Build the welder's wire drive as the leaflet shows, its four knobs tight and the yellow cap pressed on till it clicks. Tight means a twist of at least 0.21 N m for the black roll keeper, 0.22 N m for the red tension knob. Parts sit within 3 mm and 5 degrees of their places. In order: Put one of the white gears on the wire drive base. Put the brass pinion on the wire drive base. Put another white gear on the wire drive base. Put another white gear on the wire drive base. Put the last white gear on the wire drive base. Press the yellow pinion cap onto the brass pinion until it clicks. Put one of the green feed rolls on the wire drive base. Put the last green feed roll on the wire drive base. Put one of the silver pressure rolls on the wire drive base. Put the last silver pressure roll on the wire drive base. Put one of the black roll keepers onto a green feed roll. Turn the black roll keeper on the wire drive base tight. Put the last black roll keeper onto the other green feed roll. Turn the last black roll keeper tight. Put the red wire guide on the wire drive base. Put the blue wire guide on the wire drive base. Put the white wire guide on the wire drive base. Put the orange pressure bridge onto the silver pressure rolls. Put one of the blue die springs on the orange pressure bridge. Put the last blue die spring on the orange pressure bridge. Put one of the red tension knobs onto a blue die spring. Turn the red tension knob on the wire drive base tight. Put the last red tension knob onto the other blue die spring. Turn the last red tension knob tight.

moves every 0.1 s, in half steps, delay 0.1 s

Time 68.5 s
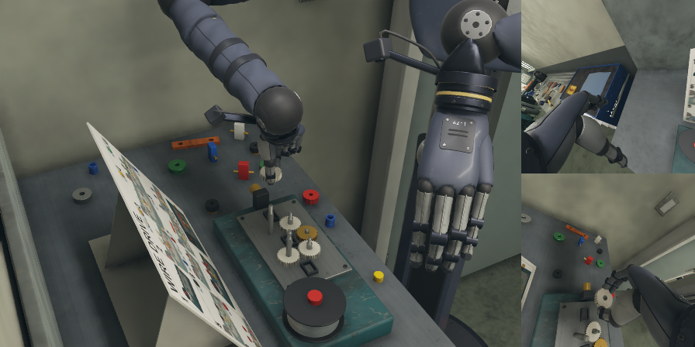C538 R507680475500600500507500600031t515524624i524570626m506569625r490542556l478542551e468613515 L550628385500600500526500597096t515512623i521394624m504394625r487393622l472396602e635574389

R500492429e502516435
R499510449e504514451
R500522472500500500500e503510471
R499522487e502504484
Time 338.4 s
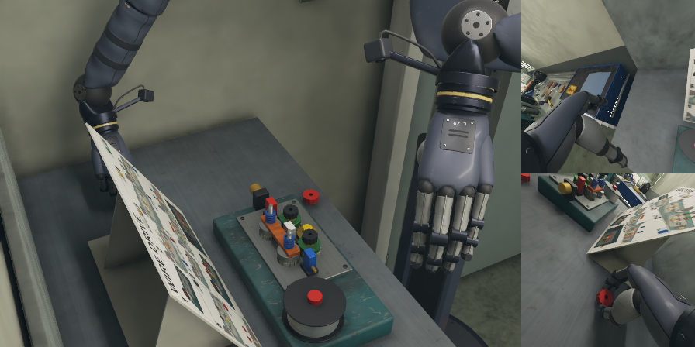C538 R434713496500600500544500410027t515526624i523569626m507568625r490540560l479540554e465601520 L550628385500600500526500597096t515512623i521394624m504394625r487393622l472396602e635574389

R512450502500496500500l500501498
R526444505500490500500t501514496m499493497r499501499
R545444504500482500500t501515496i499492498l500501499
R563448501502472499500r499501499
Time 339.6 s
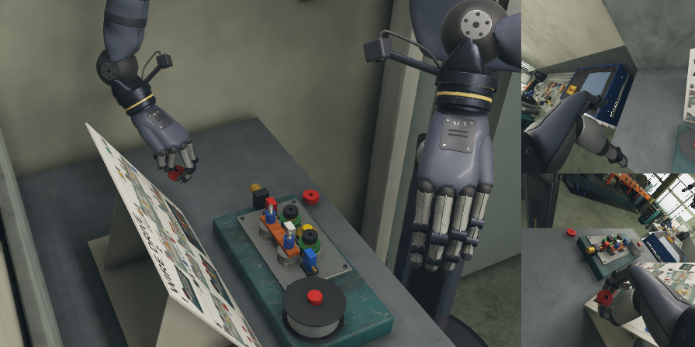C538 R462688486499600500584501446026t515527624i523569625m506568625r490542556l478542551e462567514 L550628385500600500526500597096t515512623i521394624m504394625r487393622l472396602e635574389

R549486418502464499500
R547486413502464499500
R544488414499468498500
R540490422499472498500
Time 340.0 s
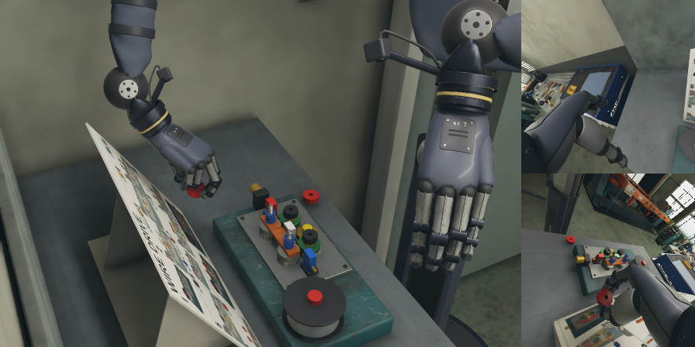C538 R473685469500600501596500471026t515527624i523569625m506568625r490542556l478542551e461571512 L550628385500600500526500597096t515512623i521394624m504394625r487393622l472396602e635574389

R539492424498474501500e520654550
R542492421499476503500e533674530
R556492418499476503500e534652482
R574492426501476502500
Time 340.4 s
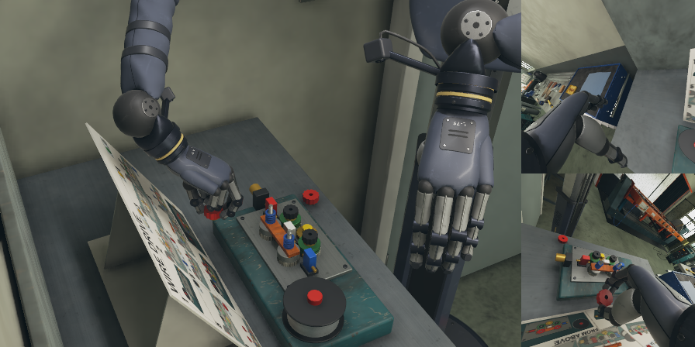C538 R481684454501600500599499488026t515527624i523569625m506568625r490542556l478542551e464600520 L550628385500600500526500597096t515512623i521394624m504394625r487393622l472396602e635574389

R586492445500480500500
R592492472500488500500
R590492499500494500500 L503500501
R574492518
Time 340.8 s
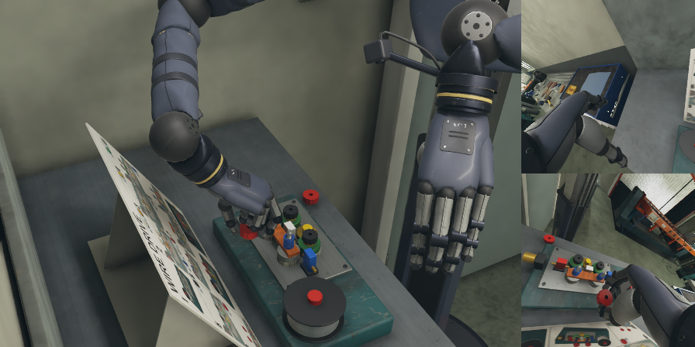C538 R500682440500600500600500504026t515527624i523569625m506568625r490542556l478542551e469616512 L550629384500600500526500597096t515512623i521394624m504394625r487393622l472396602e635574389

R556494523 L500498504
R537498518
R523498510
hold
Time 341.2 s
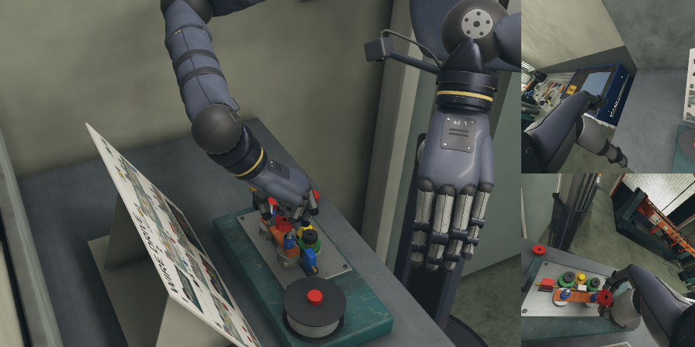C538 R512681444500600500600500505026t515527624i523569625m506568625r490542556l478542551e469617513 L550628385500600500526500597096t515512623i521394624m504394625r487393622l472396602e635574389

R503500501
hold
hold
hold
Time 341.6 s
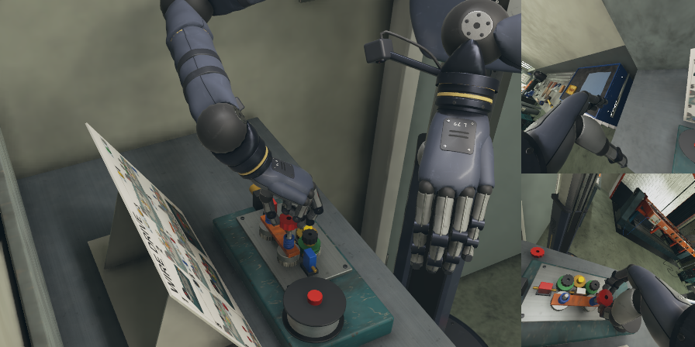C538 R513681445500600500600500505026t515527624i523569625m506568625r490542556l478542551e469616513 L550628385500600500526500597096t515512623i521394624m504394625r487393622l472396602e635574389

hold
R502502499
R504506500
R504508500
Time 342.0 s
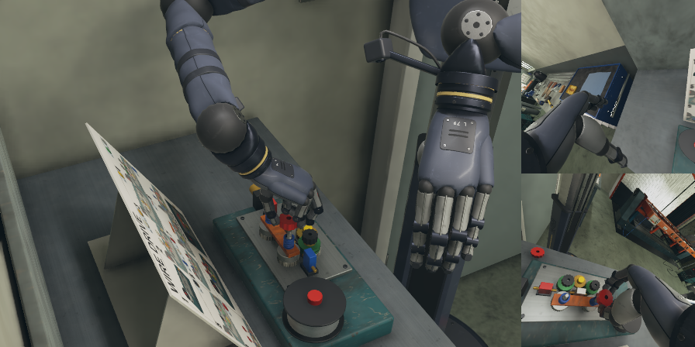C538 R513681445500600500600500505026t515527624i523569625m506568625r490542556l478542551e469617513 L550628385500600500526500597096t515512623i521394624m504394625r487393622l472396602e635574389

R503508501
R500508500
R500508500
R500510500
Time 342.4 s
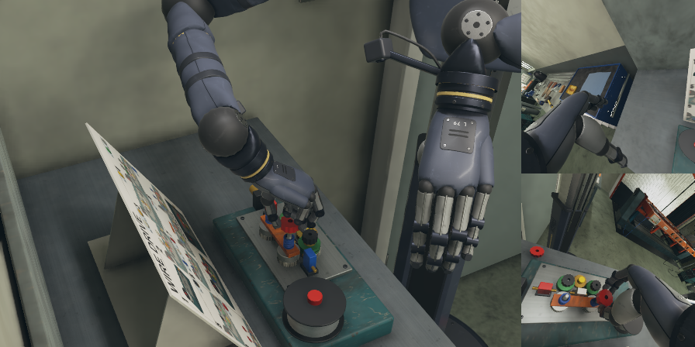C538 R514682445500600500600500505026t515527624i523569625m506568625r490542556l478542551e470618513 L550628385500600500526500597096t515512623i521394624m504394625r487393622l472396602e635574389

R500510500
R501508502
R501508502
R500506500
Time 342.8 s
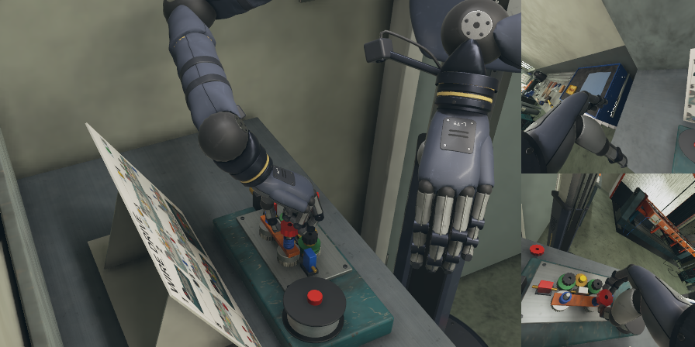C538 R514685445500600500600500505026t515527624i523569625m506568625r490542556l478542551e470619513 L550628385500600500526500597096t515512623i521394624m504394625r487393622l472396602e635574389

hold
hold
R501500502500522500500t501518495i499491498m500492497r500501500
R501500502500544500500t501519495i499490498m500491497
